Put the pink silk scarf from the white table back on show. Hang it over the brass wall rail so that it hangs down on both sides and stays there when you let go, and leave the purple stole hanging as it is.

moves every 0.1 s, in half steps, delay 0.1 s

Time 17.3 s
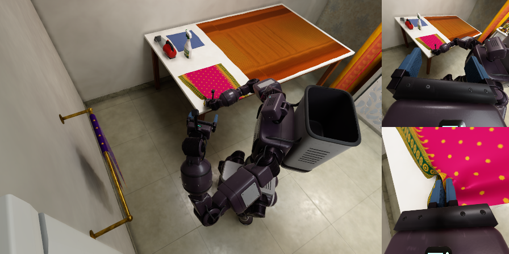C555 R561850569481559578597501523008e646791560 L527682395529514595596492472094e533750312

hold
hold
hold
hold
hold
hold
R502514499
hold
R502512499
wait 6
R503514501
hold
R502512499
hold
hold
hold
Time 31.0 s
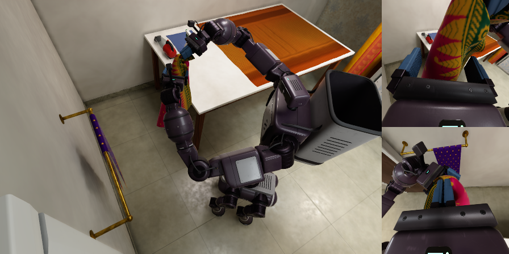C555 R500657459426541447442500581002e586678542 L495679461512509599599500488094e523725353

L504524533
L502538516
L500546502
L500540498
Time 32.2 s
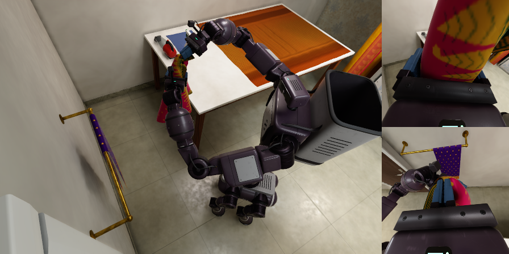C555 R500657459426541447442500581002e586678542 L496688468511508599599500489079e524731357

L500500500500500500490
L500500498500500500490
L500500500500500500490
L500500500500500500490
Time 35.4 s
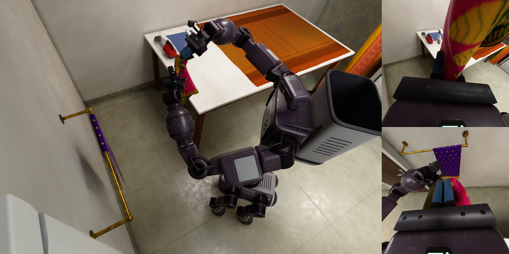C555 R500657459426541447442500581002e586678542 L496688468511508599599500489014e524731357

hold
hold
hold
hold
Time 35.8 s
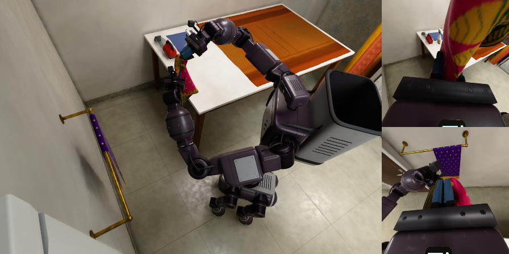C555 R500657459426541447442500581002e586678542 L496688468511508599599500489014e524731357

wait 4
R500500500500500500540
R500500500500500500540
R500500500500500500540
R500500500500500500540
R500500500500500500540
hold
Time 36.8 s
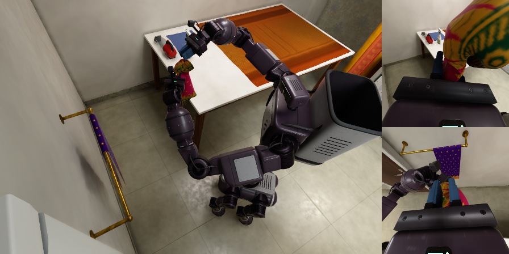C555 R500657459426541447442500581025e586678542 L496688468511508599599500489014e524731357

hold
hold
hold
hold
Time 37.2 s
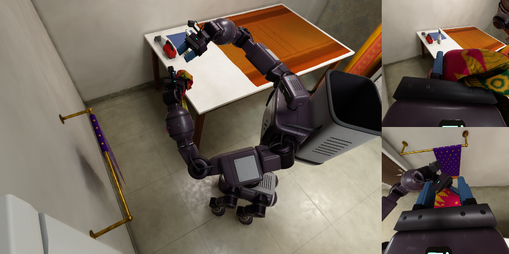C555 R500657459426541447442500581050e586678542 L496688468511508599599500489014e524731357

R507496507
R520490519
R537482537 L501494496
R553476554 L498486488500496502500
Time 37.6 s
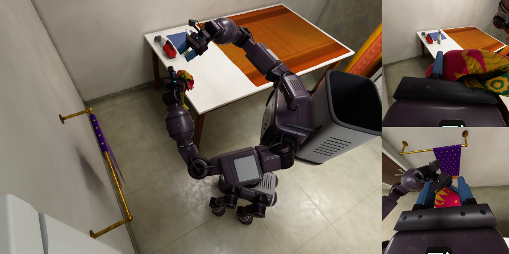C555 R502656461425541447442500582050e587678543 L495689468511508599599500489014e524731357

R564478567500504498500e564490549 L494470471501488504500
R567490573502508498500 L488454450501482506500
R564508577503512496500 L485438431503476508500
R558528580503516494500 L482426421503472508500
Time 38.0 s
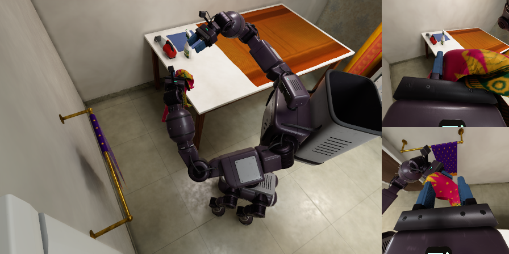C555 R514652474424541449444500583050e599677552 L494683462504508600600502496014e524727351

R551540584503520492500 L479420416505470511500e509450429
R551544585503522492500 L479420413505470511500e513450431
R550544581503522492500e590502534 L479420413505470511500e517450432
R547542573503520492500 L479420413505468511500e521448434
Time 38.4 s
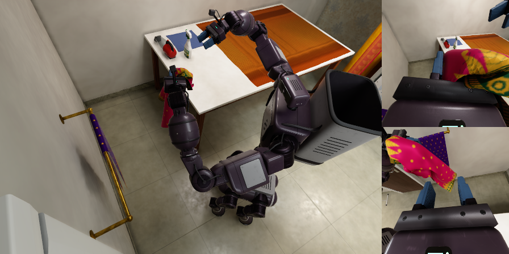C555 R525659491420545461456500590050e617680562 L490667445483505598598509516014e526717336

R538534562503518494500 L479416413505468511500
R526528544503512494500 L479424413503470508500
R515516526503508496500 L478420410503470510500
R505506511 L478420410505468511500
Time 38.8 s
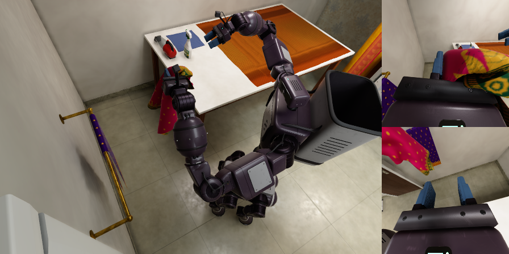C555 R533666504418549472467500595050e632680567 L486651427462500592591515538014e530707323

R502502502 L480420411505468511500
L482420411505468511500
L480420411503468510500
L482418411505470511500
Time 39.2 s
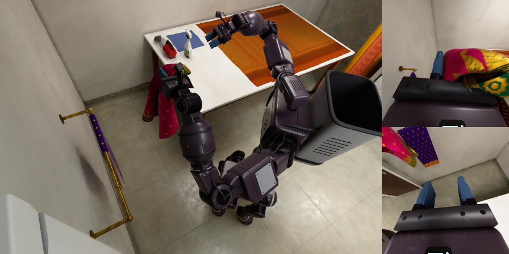C555 R534667505418550473469500595050e634680567 L482634409442494582579521557014e536697314

L478420410505470511500
L474424408505468511500
L466430407503468508500
L458436406503470508500
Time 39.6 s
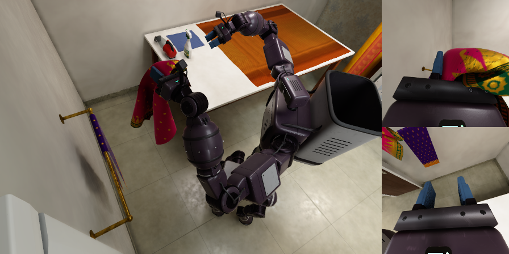C555 R534667505418550473469500595050e634680567 L476616387425486565561524576014e541688309

L450442407505472511500
L440452407505474511500
L429462410503474508500
L421472415503476506500
